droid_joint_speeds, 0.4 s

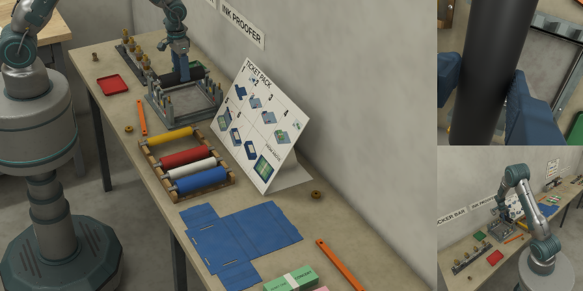R joints 15 33 103 -5 43 -11, 554 -154 174, -1 -5 -100, 2 100 -5, 50. Torso joints 275. Base. Camera -192 -1928 1324, 36 70 -61, 89 -46 -1

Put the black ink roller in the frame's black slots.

[-0.20, 0.22, -0.14, 0.14, -0.07, 0.10, 0.55, 0.000, 0.000, 0.000, 0.000]
